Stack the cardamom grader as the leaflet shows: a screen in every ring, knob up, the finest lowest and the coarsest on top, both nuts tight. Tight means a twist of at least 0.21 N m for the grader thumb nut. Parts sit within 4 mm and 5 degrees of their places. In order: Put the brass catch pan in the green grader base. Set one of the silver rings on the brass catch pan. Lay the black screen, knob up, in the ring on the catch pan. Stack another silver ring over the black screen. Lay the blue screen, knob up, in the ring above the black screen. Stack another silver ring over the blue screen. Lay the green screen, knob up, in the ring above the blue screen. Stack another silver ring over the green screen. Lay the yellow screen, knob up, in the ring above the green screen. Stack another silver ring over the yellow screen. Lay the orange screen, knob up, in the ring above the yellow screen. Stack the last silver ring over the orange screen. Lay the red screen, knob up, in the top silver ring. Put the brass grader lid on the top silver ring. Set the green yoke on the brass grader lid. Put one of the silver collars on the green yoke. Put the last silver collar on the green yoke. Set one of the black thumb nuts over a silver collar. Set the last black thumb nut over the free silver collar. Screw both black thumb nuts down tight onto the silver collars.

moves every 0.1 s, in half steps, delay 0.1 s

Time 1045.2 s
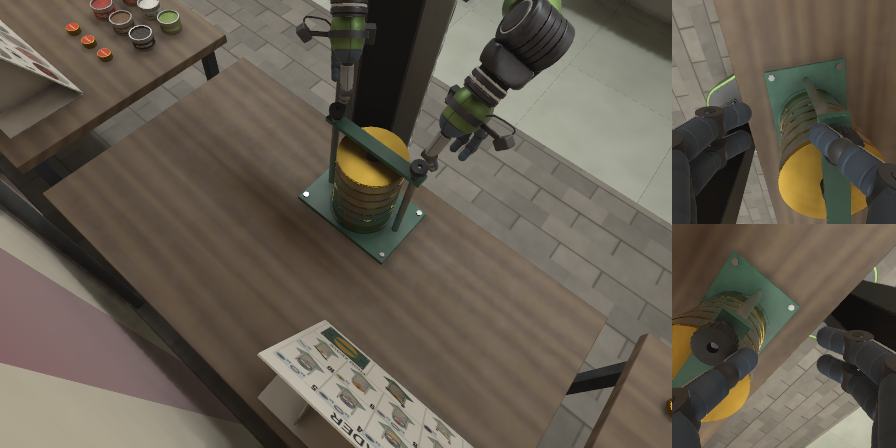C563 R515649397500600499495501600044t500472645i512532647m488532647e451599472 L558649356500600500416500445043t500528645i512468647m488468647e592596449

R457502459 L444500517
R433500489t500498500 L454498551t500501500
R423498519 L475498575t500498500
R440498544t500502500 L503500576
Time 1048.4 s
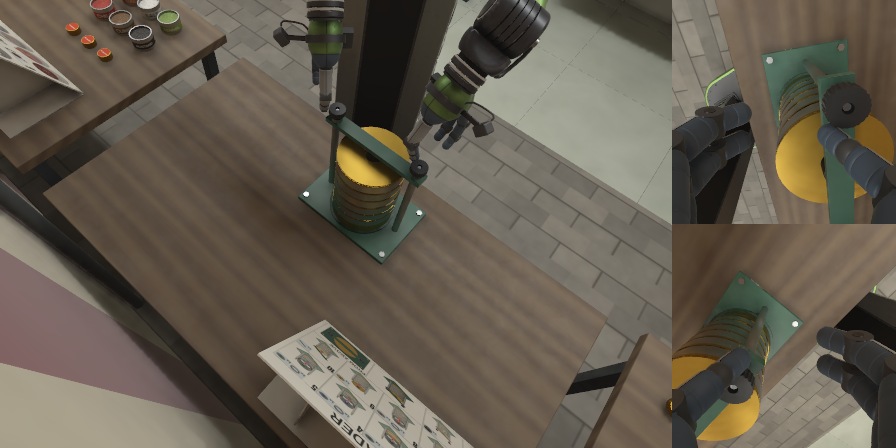C563 R505649397500600500495500600049t500466646i512532647m488532647e451595482 L553649365500600500416500445048t500533645i512468647m488468647e603592453

R574502480 L523502424t500501500
R561500458 L497500425t500503500
R534500441t500495500 L471502440t500507501
R496500443t500493500 L451502477t500508501
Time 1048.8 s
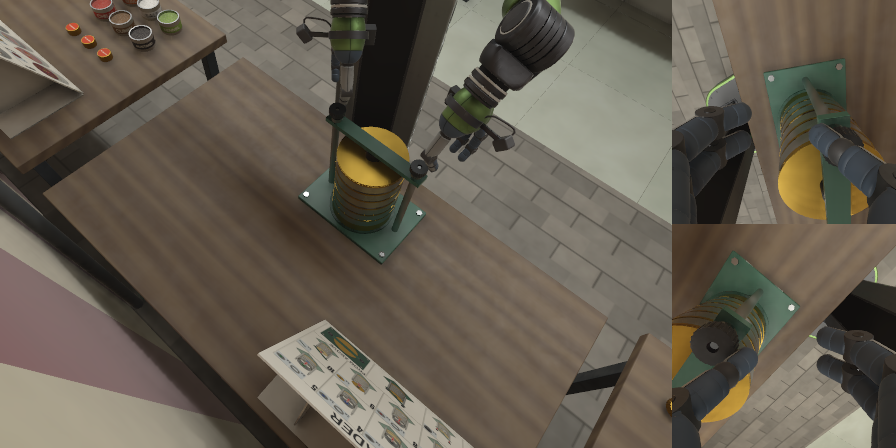C563 R515649397500600500495500600044t500471645i512532647m488532647e451599472 L558649356500600500416500445043t500528644i512468647m488468647e592596449

R457502459 L444500517t500504501
R447500481t500498500 L452498537t500501500
R457500496 L471496534t500499500
Rt500502500 Lt500497500
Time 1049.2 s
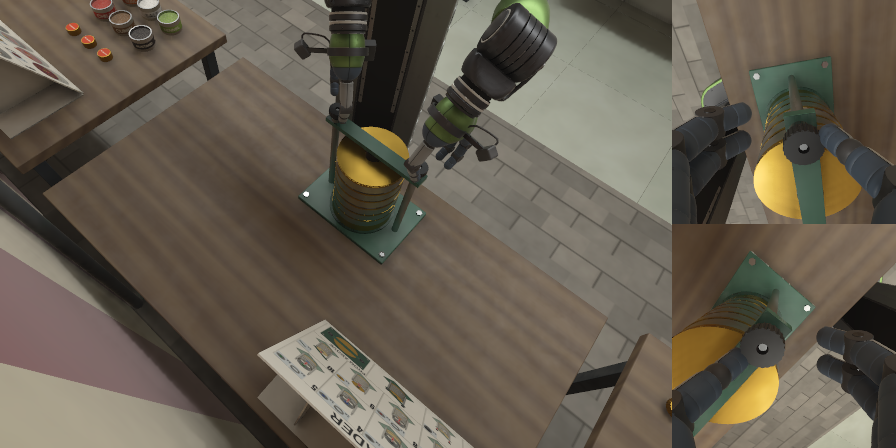C563 R512650388500600501495499600051t500464645i512532647m488532647e457600473 L550650354500600500416500445051t500536646i512468647m488468647e598597444

Rt500503500
Rt500503500 Lt500496499
Rt500504500 Lt500495499
R497500503 L502502506
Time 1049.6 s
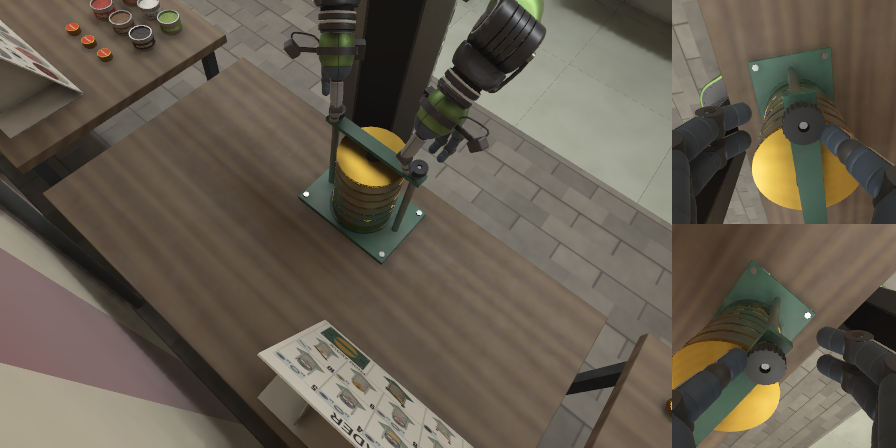C563 R509650389500600500495500600050t500465645i512532647m488532647e458599476 L549649357500600500416500445051t500536646i512468647m488468647e600597444

R479500517t500504500 L504500531t500495499
R462500535 L509500555
R469500552 L529500560t500494499
R493500561 L547500541
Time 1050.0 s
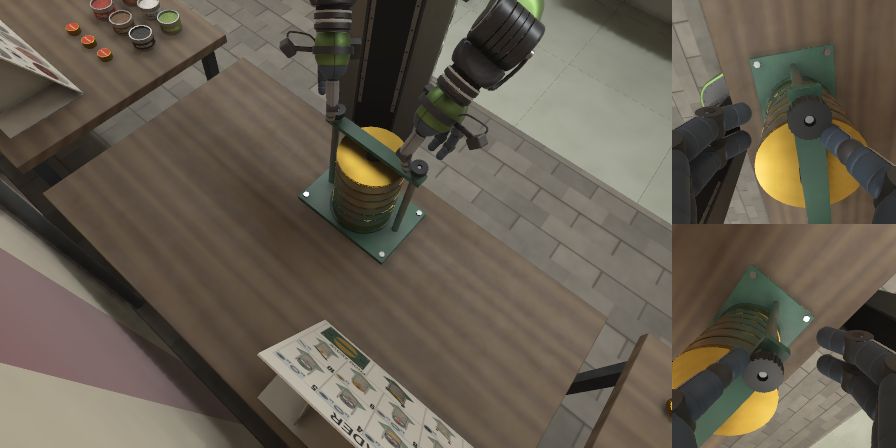C563 R507650389500600500495500600050t500465646i512532647m488532647e456598479 L548650358500600500416500445050t500536645i512468647m488468647e603595446

R529498549t500501500 L557500502t500495500
R556500525t500498500 L551498466t500501501
R569500493 L532500435t500503501
R569500467 L511500422
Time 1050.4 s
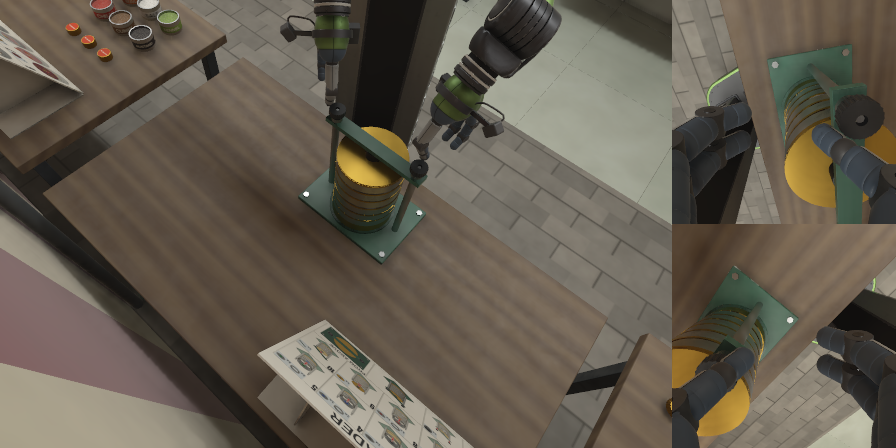C563 R508650399500600500495500600046t500469645i512532647m488532647e449596479 L557649363500600500416500445045t500530645i512468647m488468647e598592454

R548500448 L483502431t500505500
R516500439t500493501 L460502456t500508501
R475502450t500493501 L446502496t500508501
R443500472t500497500 L445500529500498500500t500501500i500501500m500501500
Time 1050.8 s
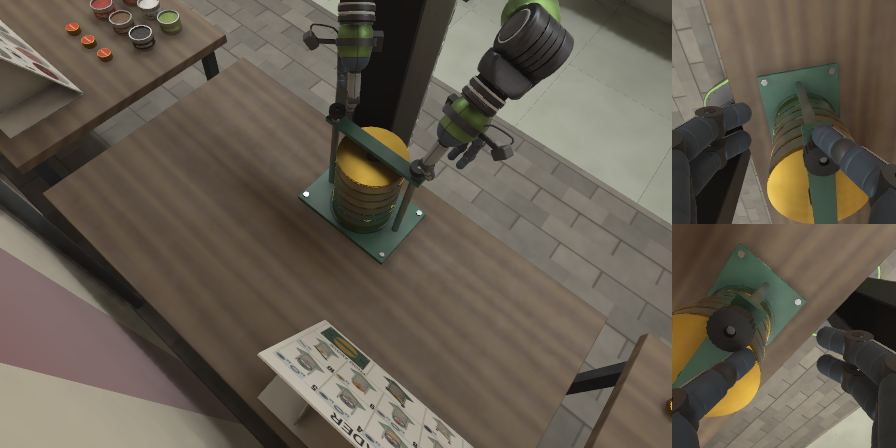C563 R516650393500600500495500600047t500468645i512532647m488532647e454600470 L556649352500600500416500445047t500532645i512468647m488468647e593598445

R427500506t500501500 L458500528500484500500
R429498532 L470502512500474500500t500499500i500504500m500504500
R455500553t500504500 L481506497498474501500t500499500i500505500m500505500
R488500559 L485508489t500501500i500505500m500505500
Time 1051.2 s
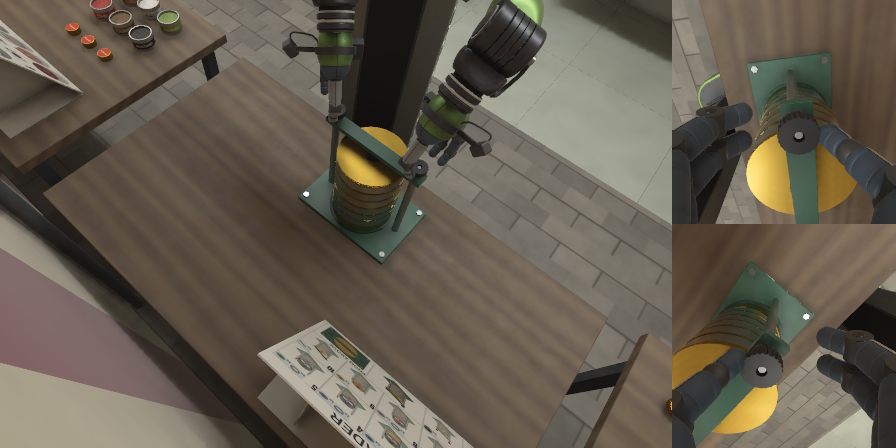C563 R507650390500600500495500600052t500463646i512532647m488532647e456598478 L548650355500600500420500440048t500534645i512469647m488469647e600597443

R527500545 L489508489i500505500m500505500
R556498525 Li500505500m500505500
R571498494 L498504494501498502500i500505500m500505500
R572500470t500498500 Li500505500m500505500
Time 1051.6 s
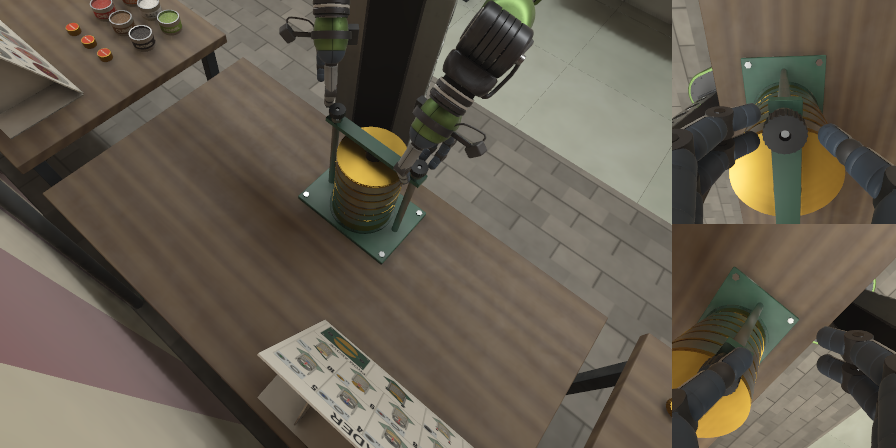C563 R508650398500600500495500600046t500469645i512532647m488532647e449596479 L546651354500600499425500434042t500535645i512475647m488475647e601598441

R551500451t500494501 Li500505500m500505500
R519500440t500490501 L504502498500500500500i500501500m500505500
R476500452t500491501 Li500499500m500505500
R448500467500498500500t500495500i500499500m500499500 Lm500505500
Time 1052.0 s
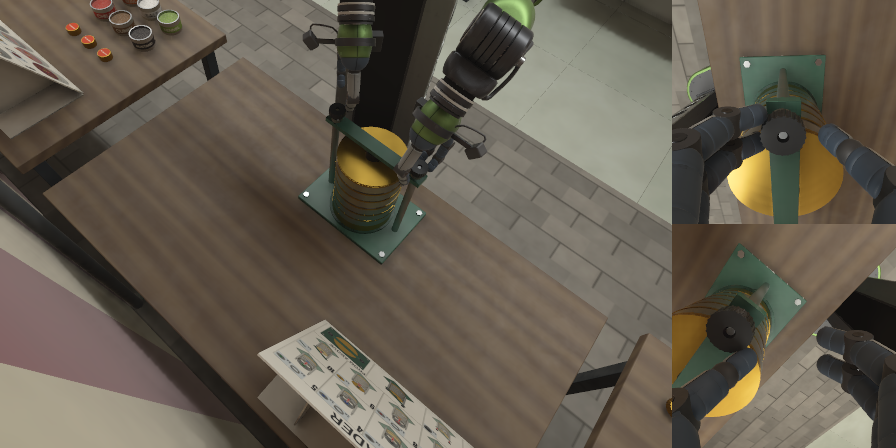C563 R516650393500600500495500600046t500469645i512532647m488532647e454600470 L546651353499600500425499434037t500535645i512479647m488481647e601598441

R456502477500486500500t500501500 Lt500493499i500506498m500505498
R479506481500474500500t500499500i500496500m500496500 L498500501500502500500t500482495i500515495m500513495
R498508479500474500500i500495500m500495500 L500500500500508500500t500472491i500522492m500520491
R505508481t500499500i500495500m500495500 L499498498500516500500t500475490i500521491m500522490
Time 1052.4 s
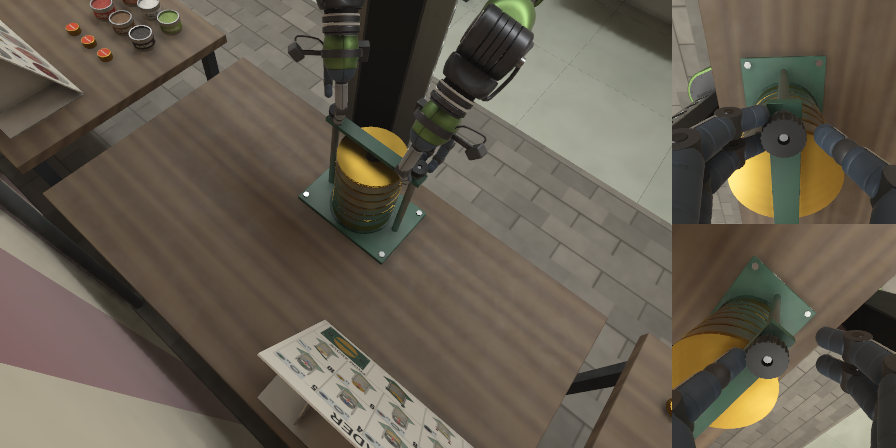C563 R510650388500600501488499599050t500464646i512531647m488531647e459600475 L547652354500600500425500434028t500528644i512482646m488483646e601598441

R504508483i500495500m500495500 L497498497500528500500t500478491i500523491m500523490
R503506490500496500500i500495500m500495500 L497496497500538500500
R500504496i500495500m500495500 L497496497498546501500
Ri500495500m500495500 L497496497499548503500
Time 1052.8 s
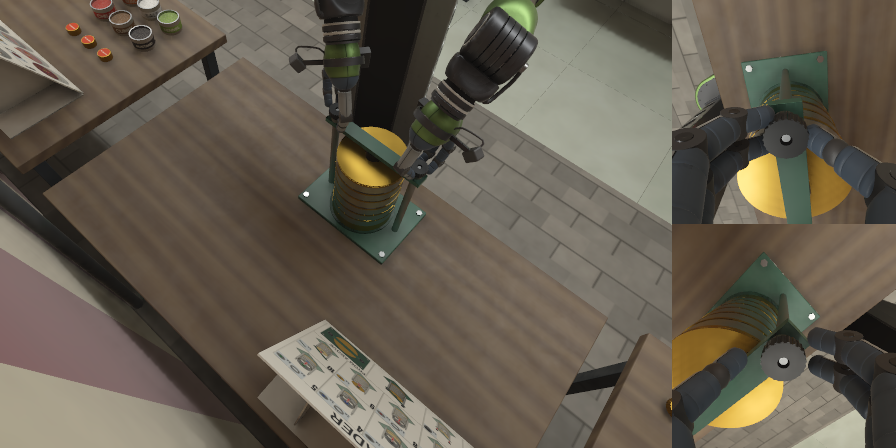C563 R511651385500600501481499598044t500463646i512525647m488525647e461601474 L547652354500600501417501444019t500522642i512485645m488486645e599599440

Ri500495500m500495500 L497496497499550503500i500523490
Ri500495500m500495500 L495498498499550503500
Ri500495500m500495500 L495498498498550501500
Rt500501500i500499500m500499500 L495498498500550500500
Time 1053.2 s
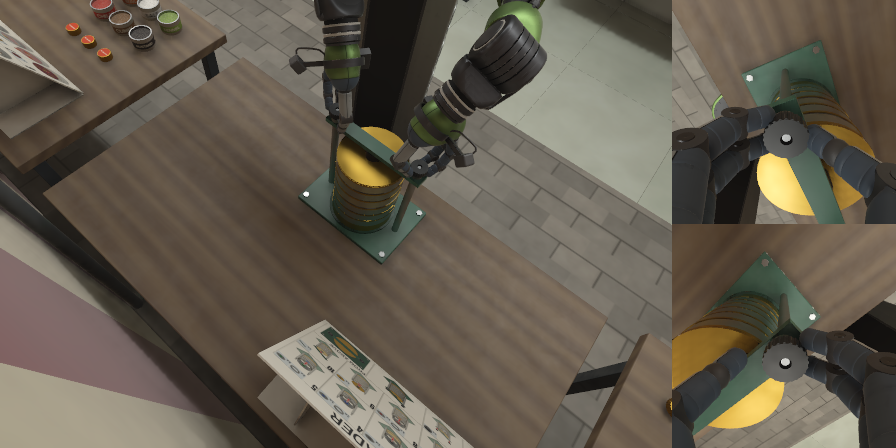C563 R511652385500600500480499598039t500463646i512520647m488519647e461601474 L547652354500600500405500468019t500522642i512485646m488487646e595600439

Rt500509499i500494498m500495498 L495496498501550502500
R499500498500502500500t500520495i500487495m500487495 L496496500501552502500
R499500498500508500500t500528490i500479491m500479491 L496498500501552502500
R499500498497516499500t500524490i500478490m500479490 L496498500499552503500
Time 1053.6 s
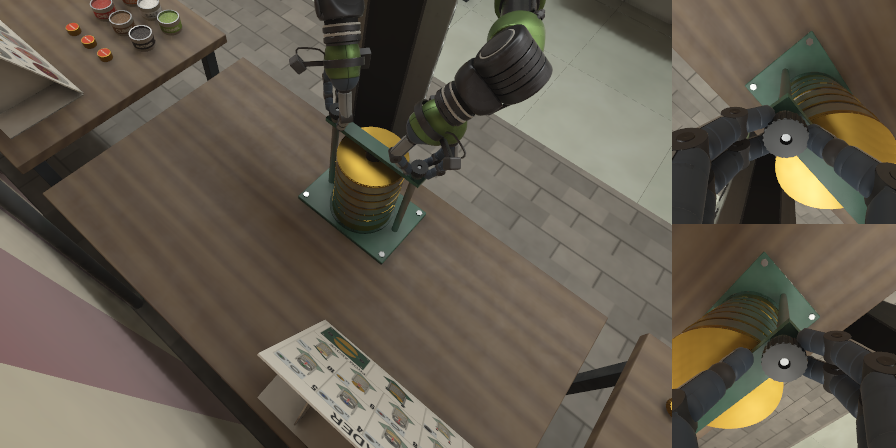C563 R511652385500600501481499598028t500472644i512517646m488517646e461601474 L547652354500600500400500494019t500522642i512485646m488487646e592602435

R500498496497528499500t500522491i500475489m500475489 L496498500501550502500
R498496496497540499500t500521492i500475490m500475490 L496498500501552502500
R498496496500546500500i500476490 L496498500501552502500
R500496496500548500500 L496498500501552502500
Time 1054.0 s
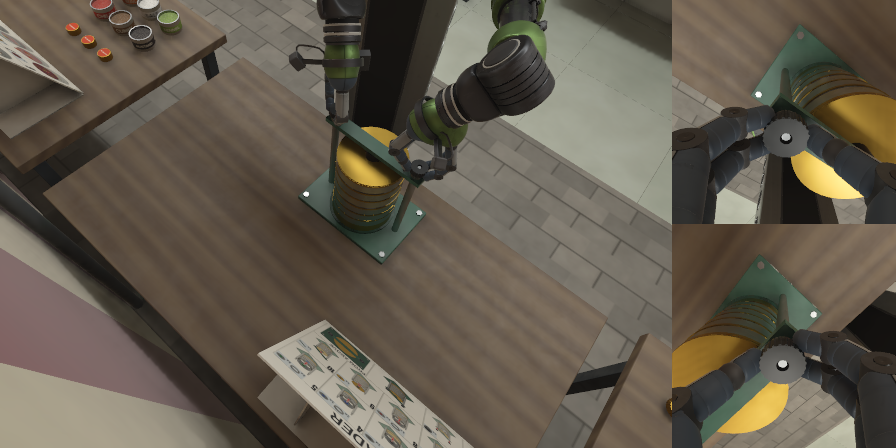C563 R511652385500600500493500600020t500478642i512515646m488515646e460601473 L547652354500600500402500522019t500522642i512485646m488487646e590603431

R500498496498550501500m500475489 L496498500501552502500
R500498494497550499500 L496498500501550502500
R500498494497550499500 L496498500501542502500t500479492i500525489
R500498494498550501500 L496498500500534500500
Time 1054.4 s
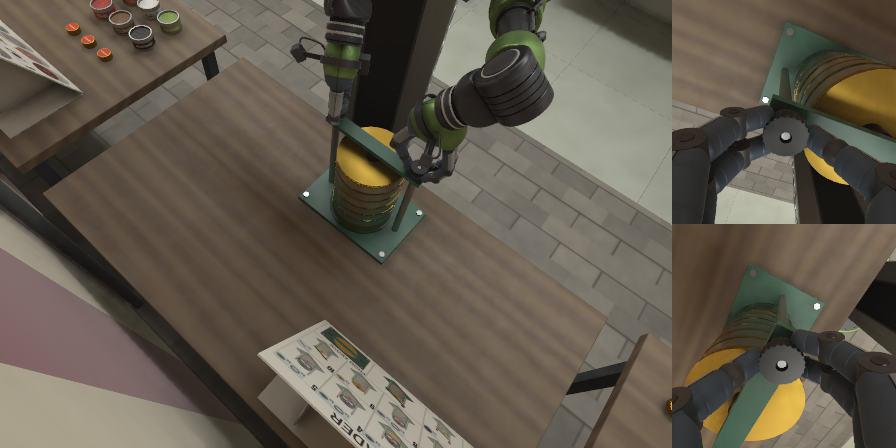C563 R511652385500600501520499598020t500478643i512513646m488515646e460602469 L547652354500600501412500547019t500522642i512484646m488487646e589604426

R500498494498550501500
R500498494498550501500
R500498494498552501500i500479490m500474487
R500498494498552501500 Li500526487m500519491
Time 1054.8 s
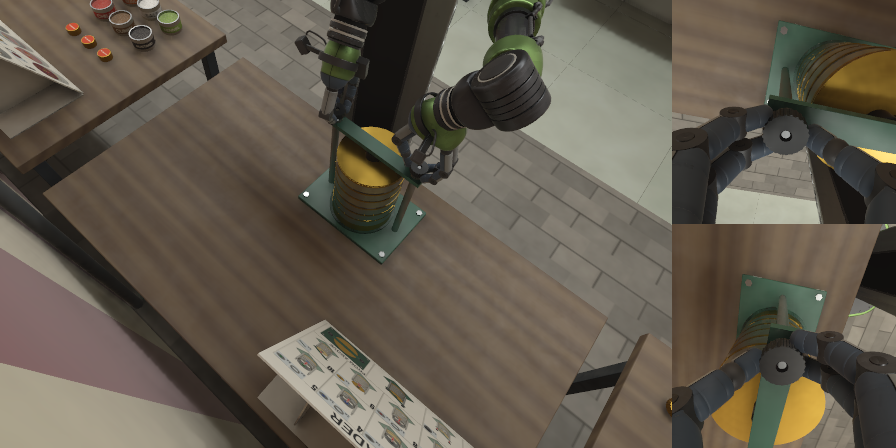C563 R511652386500600501545499589019t500478643i512513646m488516647e462603465 L547652354501600500418500558019t500522643i512484646m488488645e588605424

R500498494498552501500 L493498499501504502500
R498498494498552501500
R498498494500552500500 Lt500477491i500528487m500520491
R497498493499552498500i500481492m500472487
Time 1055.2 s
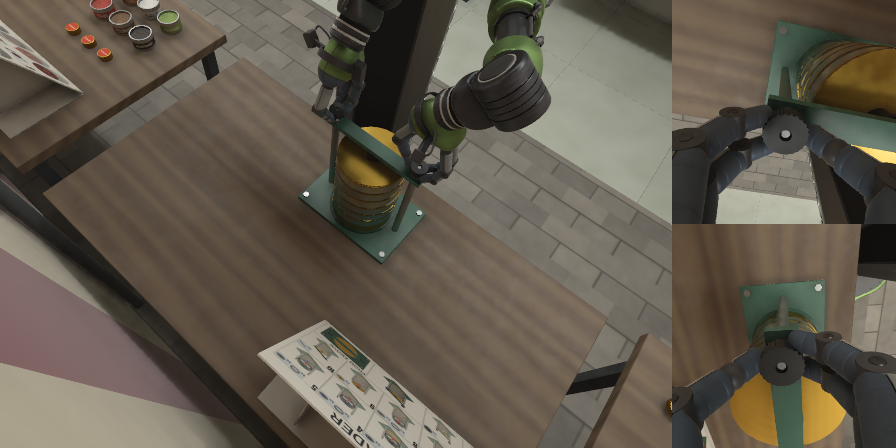C563 R511652386500600500568500573019t500478643i512512645m488516647e465605461 L547652354500600500419500558019t500522643i512483646m488488646e588605424

R497498493498552501500
R497498493498550501500
R497498493498542501500
R497498493498532501500
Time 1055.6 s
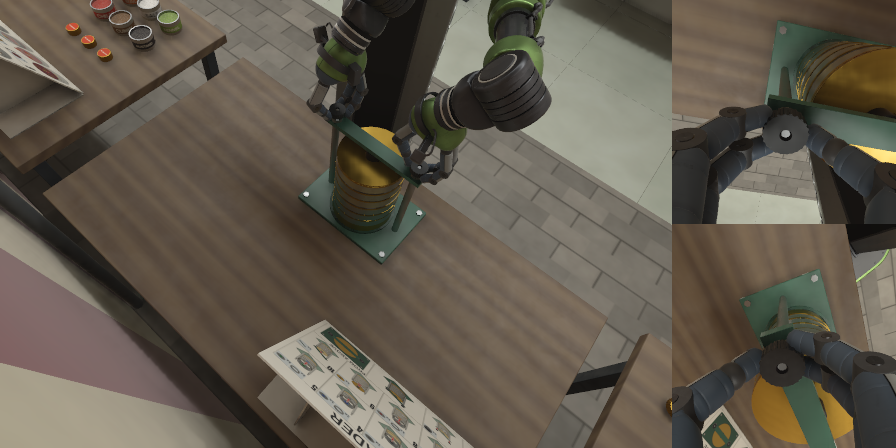C563 R511652386500600501585500552018t500478643i512511646m488516647e468606458 L547652354500600501419500559019t500522643i512483646m488488646e588605424

hold
R497496493497512499500
hold
R497496493499506498500
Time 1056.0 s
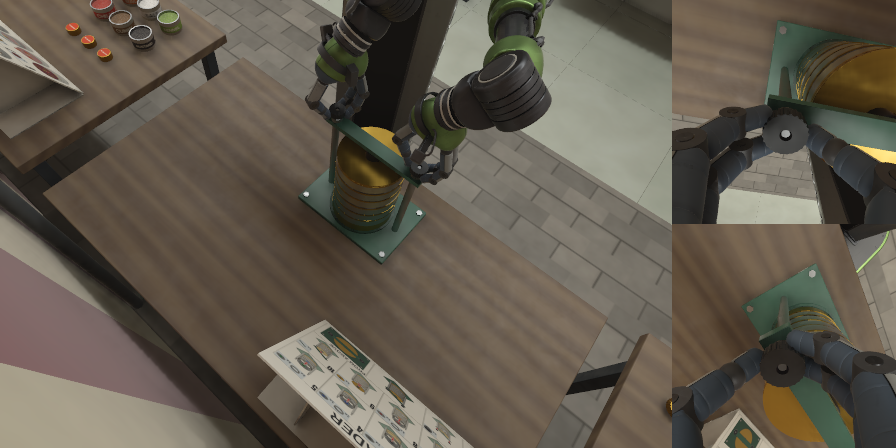C563 R511652386499600501591500542018t500478643i512510646m488516647e470606456 L547652354500600501419500559019t500522643i512484646m488489646e588605424

Ri500483492m500471486
Li500529486m500521490
Rt500511497i500491496m500484494 Lt500488496i500515494m500511496
Rt500501500i500499500m500499500 Lt500499500i500501500m500500501
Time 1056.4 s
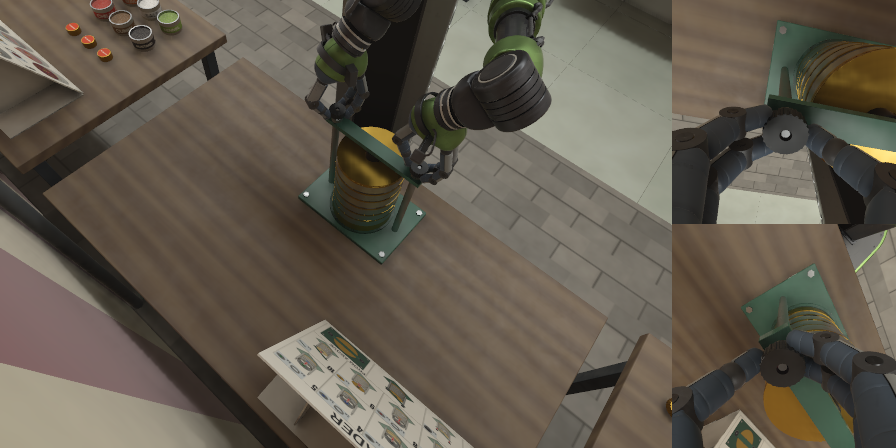C563 R511652386500600501591500541019t500478643i512510646m488517647e470606456 L547652354500600501419500559019t500522643i512483646m488488646e588605424

R497496493t500499500i500501500m500501500 Lt500501500i500499500m500499500
Rt500497500i500503500m500502500 Lt500503500i500498500m500498499
Rt500496500i500503499m500502499 L494498496t500504500i500498500m500497499
Rt500491501i500512500m500509499 L496498495t500509501i500490499m500489499
R501498493498492501500t500492502i500518500m500511499 L496496495i500490499m500483499
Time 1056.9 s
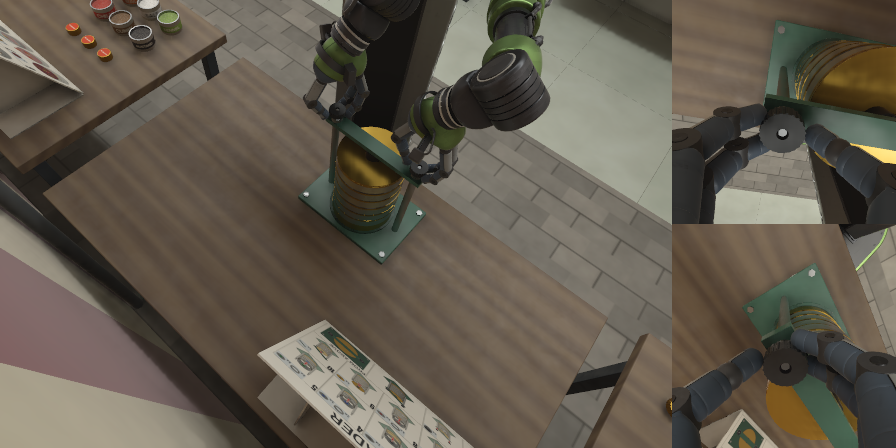C563 R510652386500600501592500540026t500475643i512514646m488522648e470606456 L547651354500600501419500559026t500525643i512479647m488485647e588605424

R500500496500478500500t500496502i500518500m500509499 L498492494t500504501m500483499
R500500500500464500500t500500501i500511499m500503499 L500486500t500500501i500497500m500491500
R499500503500456500500i500502500 L501474502t500499501m500499500
R500500504500454500500i500498500m500499500 L501466502498494501500i500501500m500502501
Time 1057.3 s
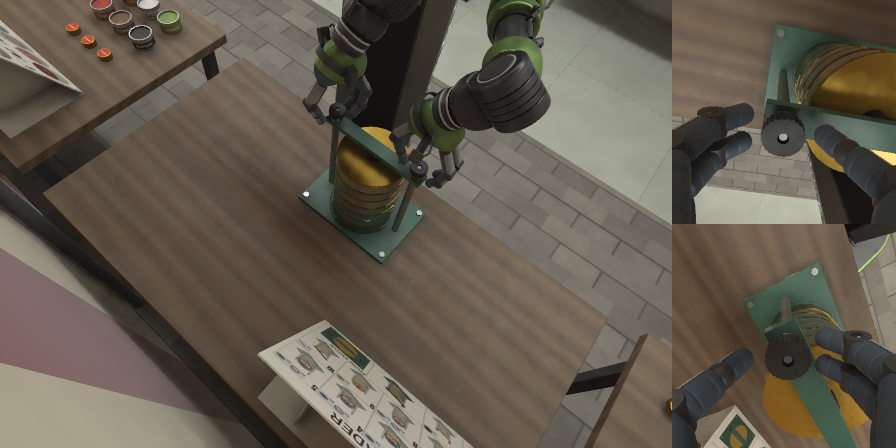C563 R511652384500600500588500548046t500469645i512532646m488531647e469606457 L546650353500600501420499559045t500531644i512470646m488468646e588605423

R502498504498454501500 L503460497500480500500
R501498502498452501500i500498500 L505460487500466500500
R500498500500452500500 L512460476500456500500m500501500
R500500500500452500500 L516462465500452500500
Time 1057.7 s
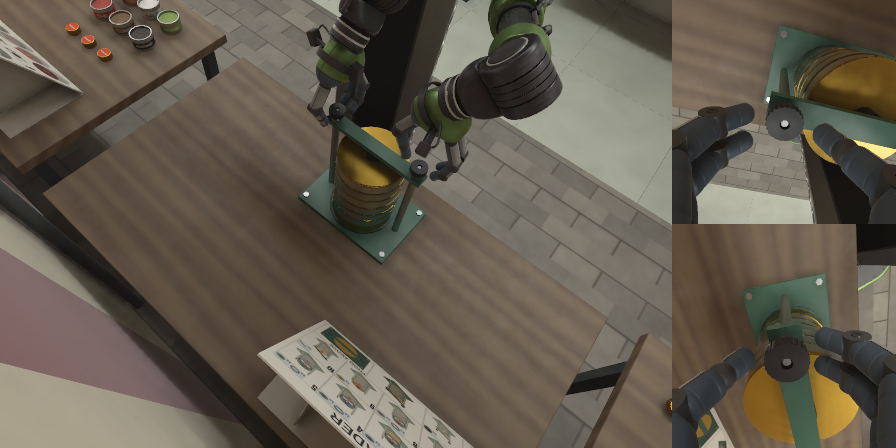C563 R511652385500600500572500570044t500469645i512531646m488530647e466605460 L547645353500600501415500552044t500530645i512470646m488470647e588605424

R500500500500452500500 L519464457500450500500
R503500501499452498500 L523466451500450500500
R501500502499454498500 L526468448500450500500
R501498502499454498500 L528470447500450500500
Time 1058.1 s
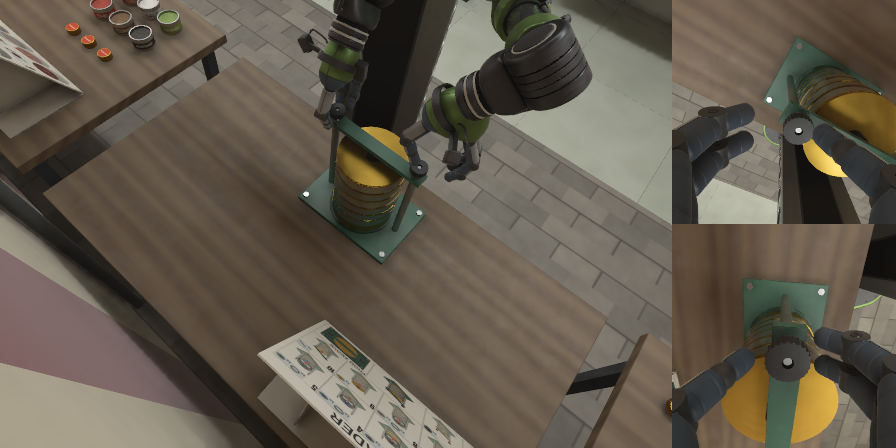C563 R511652385500600501550500587044t500469645i512530646m488530647e463604464 L549639346500600501404499527043t500530645i512470646m488470647e586605422

R501498502498452501500 L527472446497450499500
R501500502498452501500 L528474447497450499500
R501500502500452500500 L525476451499450498500
R501500502499452498500t500504500i500496500m500495500 L524480458500452500500
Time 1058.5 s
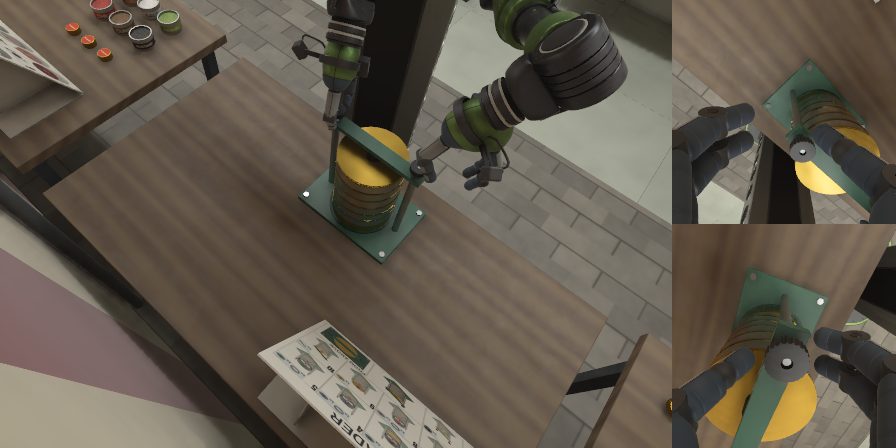C563 R511652385500600500525500597044t500469645i512530646m488530647e461603468 L554634337500600500400500498043t500530645i512470646m488470647e584606418

R500498500499454498500 L520484464500454500500
R501498502499454498500t500504500i500496500m500495500 L514488475498462501500
R501500502500454500500t500504500i500496500m500495500 L507492486
R501500502500460500500t500504500i500496500m500495500
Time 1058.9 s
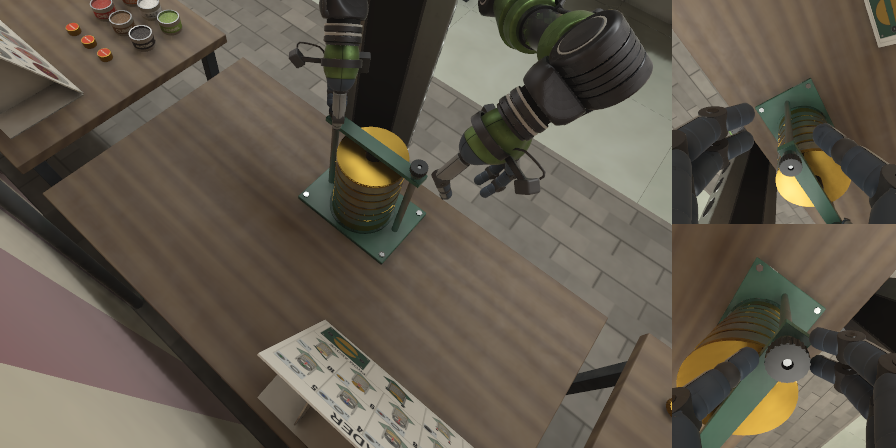C563 R511652384500600500498500600036t500473645i512526646m488526647e460601472 L557631330499600501404500473043t500530645i512470646m488470647e583607415

Rt500504500i500496500m500495500
Rt500504500i500496500m500495500
R501500502t500504500i500496500m500495500
Rt500504501i500496501m500500499
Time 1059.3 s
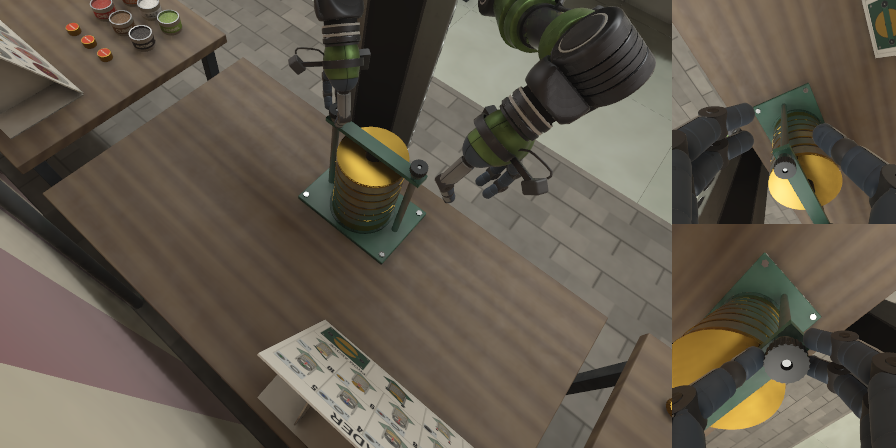C563 R511652385500600500481500598027t500478645i512522646m488520647e461601474 L558631330499600500405499468043t500530645i512470646m488470647e583606415

Rt500499501i500496501m500501500
R501500502500504500500t500501500i500501500m500498500
R501500502500510500500t500511495i500492497m500489497
R501500502500522500500t500523490i500484494m500481494
R500500500498534501500t500526487i500481492m500479491
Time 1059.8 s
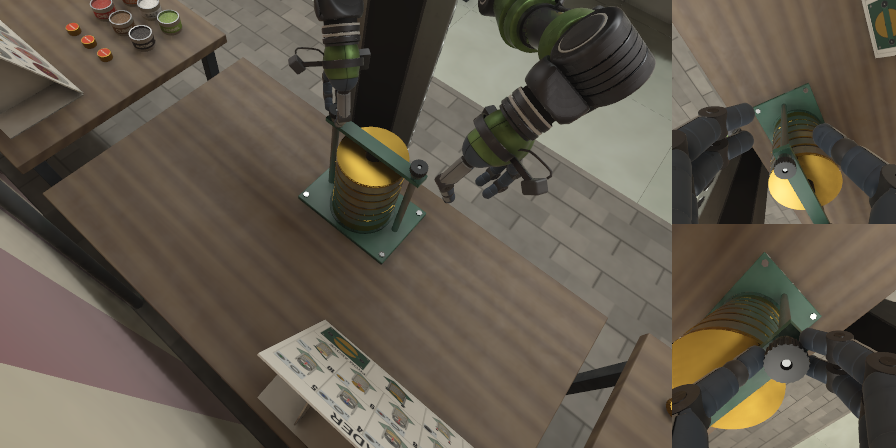C563 R511652385500600500483500599023t500479645i512519646m488519647e461601474 L558631330499600500405499468043t500530645i512470646m488470647e583606415

R501498502498542501500t500526487i500481492m500478491
R501498502498546501500t500527487i500481492m500477490
R501496502500548500500t500527487i500481492m500475490
R503496501500550500500t500526487m500475489
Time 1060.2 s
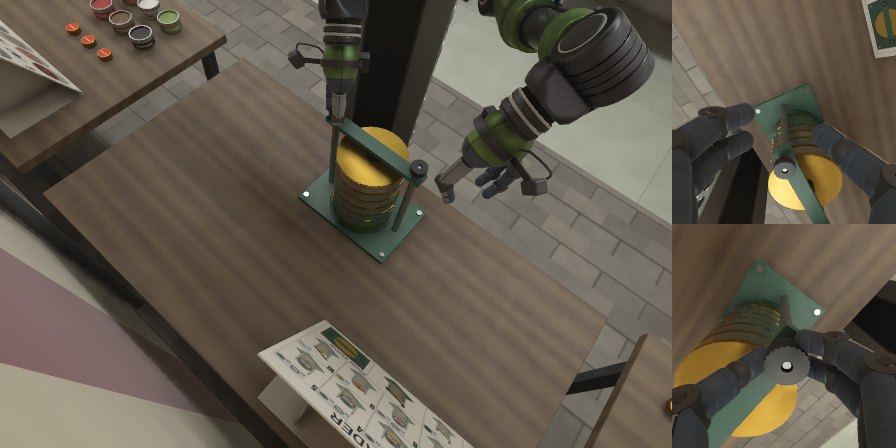C563 R510652385500600500503500600019t500482644i512516645m488519647e460601471 L557631329499600500405499468043t500530645i512470646m488470647e583607415

R504496500500550500500i500483493
R504496500498550501500
R504496500498550501500
R504496500500552500500i500485493m500473488
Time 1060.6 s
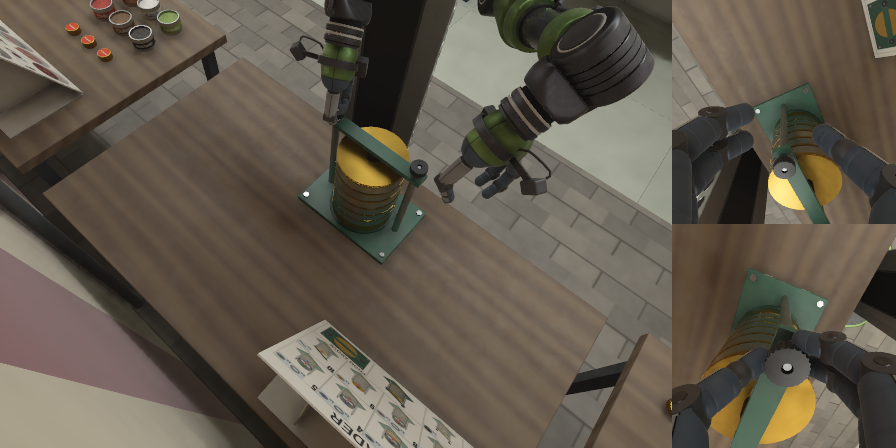C563 R510652385500600500530500596018t500482644i512514645m488520647e461603468 L557631330499600500405499468043t500530645i512470646m488470647e583607415

R504496500500552500500
R506496500499552498500
R506496500499552498500
R506496500499552498500
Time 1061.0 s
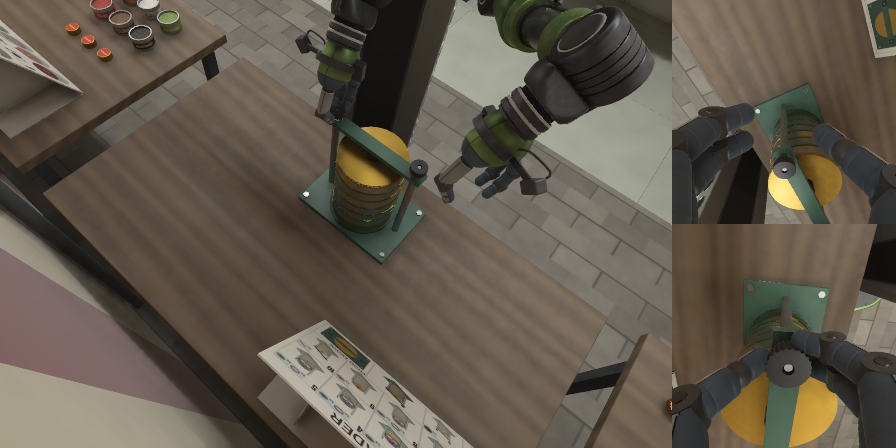C563 R510652385500600500554500584018t500482644i512514645m488520647e463604464 L557631330499600500405499468043t500530645i512470646m488470647e583606415

R508496499500552500500
R509494496500552500500t500524488i500490496m500471487 L504500500
R510492494500550500500
R510492494499550498500
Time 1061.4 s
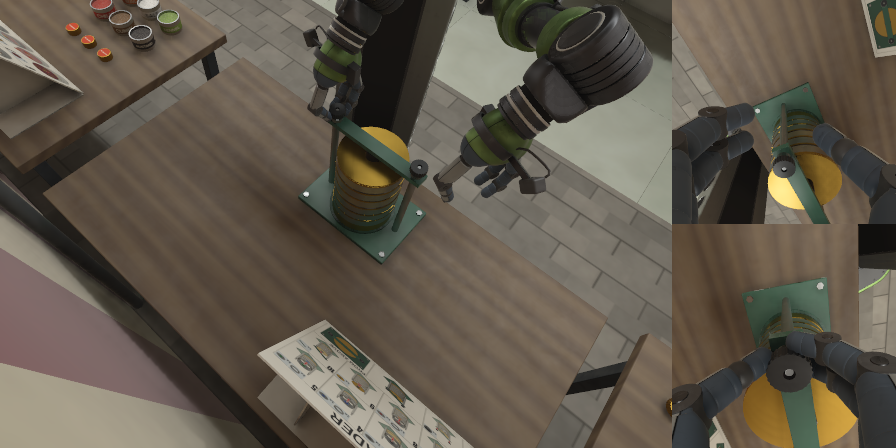C563 R509653386499600501575500566014t500484643i512510643m488520647e466605460 L557631330500600500405499468043t500530645i512470646m488470647e583607415

R510492494497546499500t500523489m500470486
R510492492497538499500t500524488i500488494m500474489
R510492492499526498500
hold
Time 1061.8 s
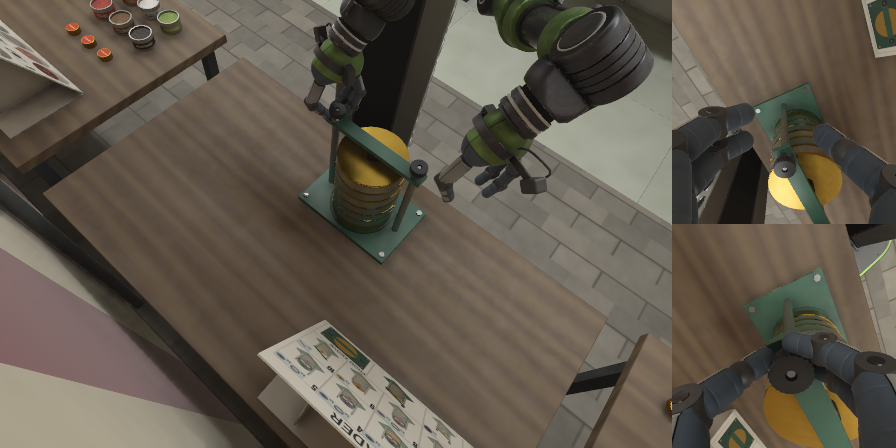C563 R509653386499600500589501545012t500485642i512507642m488520647e469606457 L557631330499600500405499468043t500530645i512470646m488470647e583607415

Ri500491496m500473488
hold
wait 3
L506502498
hold
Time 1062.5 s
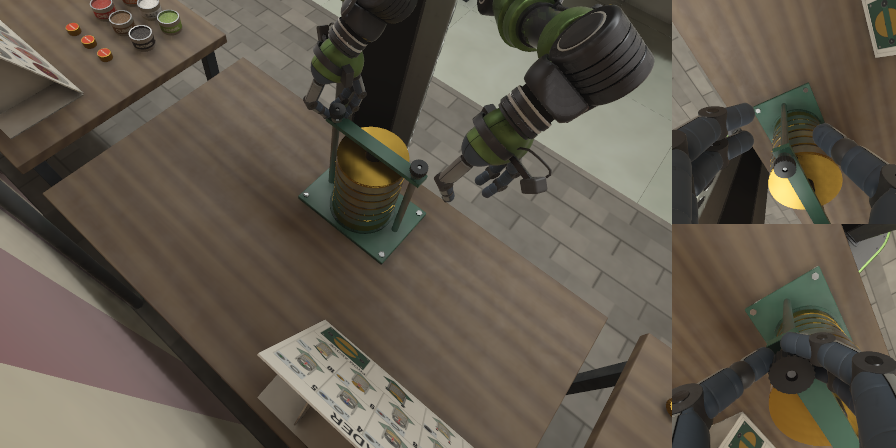C563 R509653386499600501591500541011t500485642i512506642m488521647e470606457 L557631330499600500405499468043t500530645i512470646m488470647e583606415

L506502498
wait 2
Rt500512495i500496498m500485495
Rt500499500i500499500m500499500
R511490489t500499500i500501500m500501500
R511492489t500498500i500503500m500502500
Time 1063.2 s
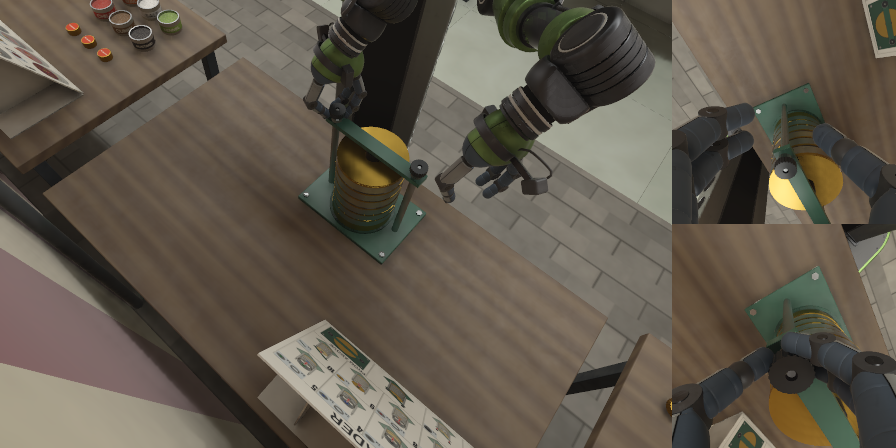C563 R509653386499600501591500541013t500484643i512507643m488522647e470606457 L558631330499600500405499468043t500530645i512470646m488470647e583606415

Rt500497500i500504500m500503500
Rt500491501i500516501m500507499
Rt500487502i500523503m500508499
Rt500491502i500528503m500505499
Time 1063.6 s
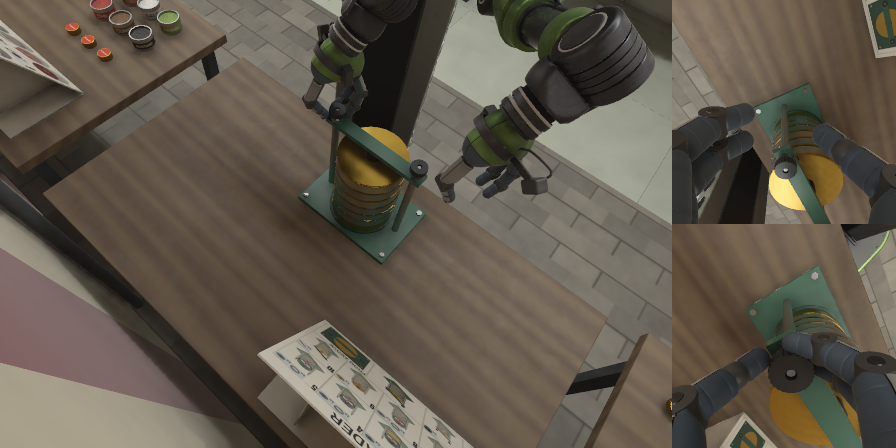C563 R509652386499600501592500540021t500479643i512508643m488526648e470606457 L558631330499600500405499468043t500530645i512470646m488470647e583606415

Ri500529503m500501499
Ri500516502m500499500
Rt500499500i500500501
Ri500493500
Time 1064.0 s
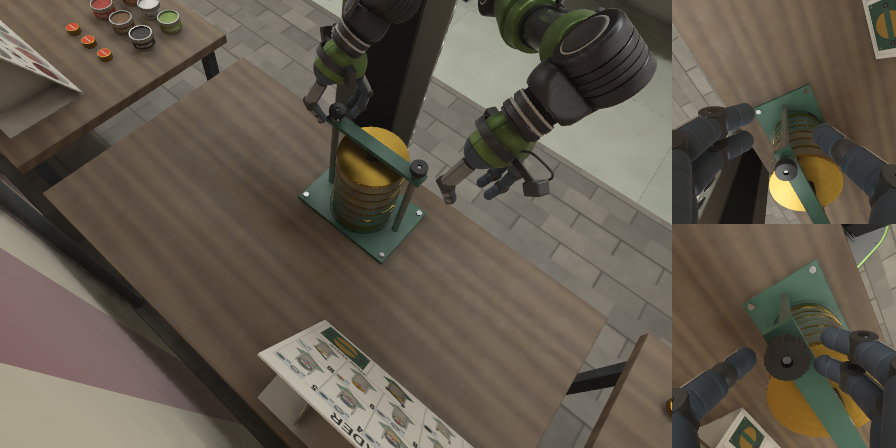C563 R511652384500600500592500540046t500470645i512537646m488530646e470606456 L558631329499600500405499468043t500530645i512470646m488470647e583606415

R498498505i500493500
hold
R499496503i500498500
R501492502
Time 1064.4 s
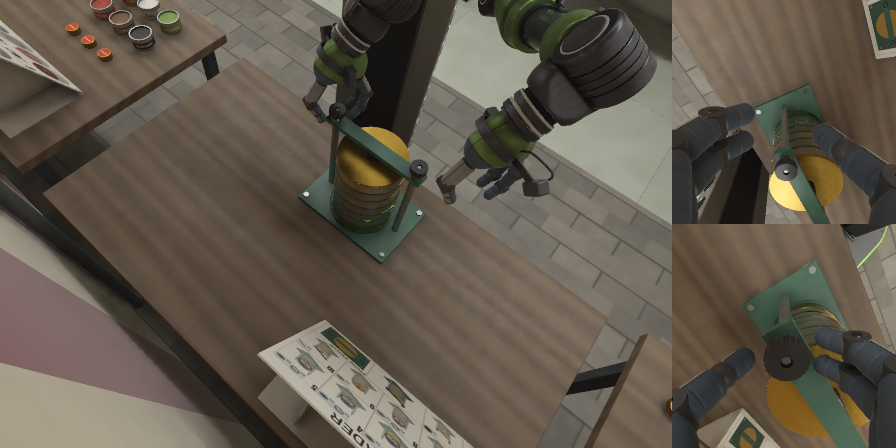C563 R511652385500600500592500539044t500470645i512531646m488530647e470606456 L558631329499600500405499468043t500530645i512470646m488470647e583606415

R501484502
R501474502
R496464502
R486454503501496497500
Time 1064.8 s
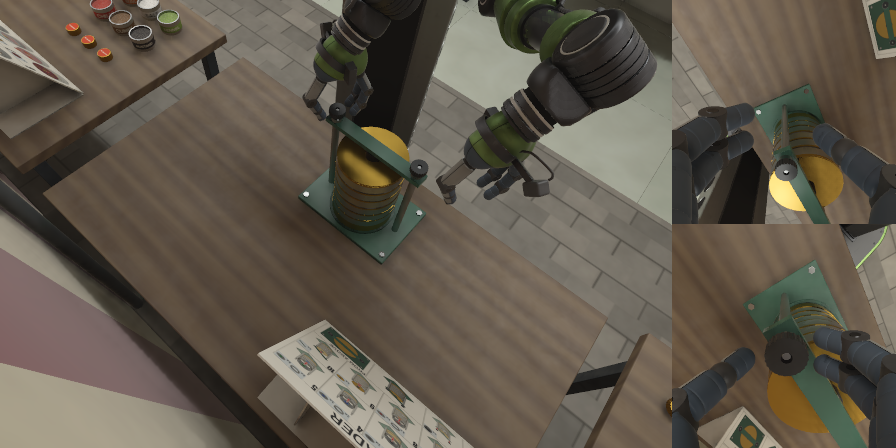C563 R511649385500600500592500539043t500470645i512530646m488530647e471606456 L558631329499600500405499468043t500530645i512470646m488470647e583606415

R473452507500496496500
R454454510
R439466514501498497500
R425480518500500500500
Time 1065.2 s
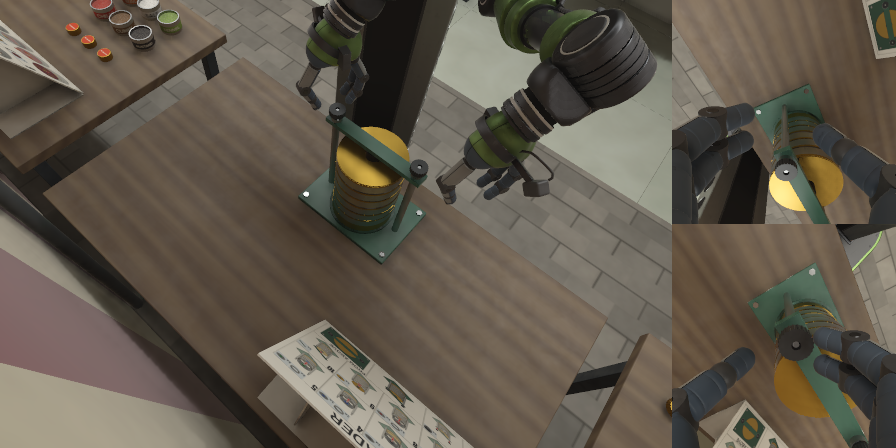C563 R507642385502600501591498541043t500470645i512530646m488530647e470606458 L558631329499600500405499468043t500530645i512470646m488470647e583606415

R418494521
R414504522499502503500
R418512521498502505500
R428514519498504505500
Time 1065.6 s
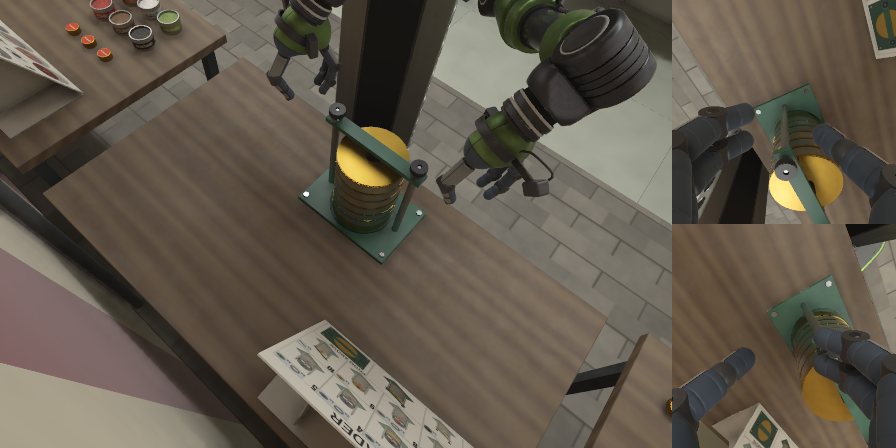C563 R496640387503600501591497541043t500470645i512530646m488530647e467604467 L558631329499600500405499468043t500530645i512470646m488470647e583607415

R445512514
R469508508
hold
hold
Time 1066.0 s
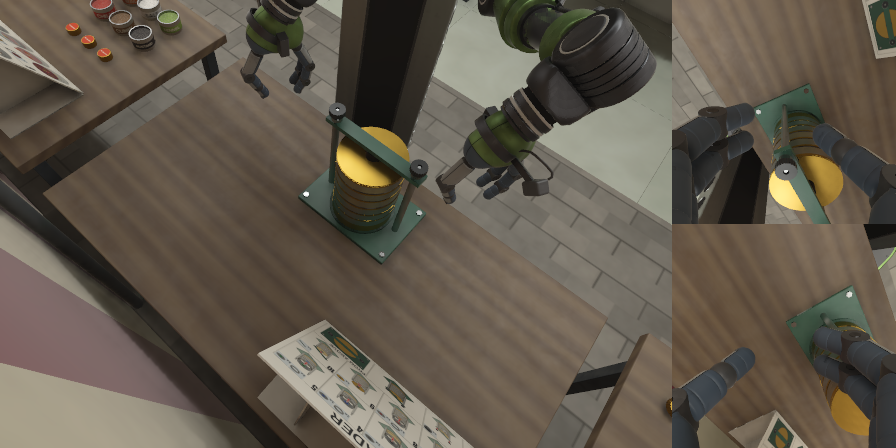C563 R484642390501600500592499539043t500470645i512530646m488530647e467602475 L558631329499600500405499468043t500530645i512470646m488470647e583606415

hold
hold
hold
hold
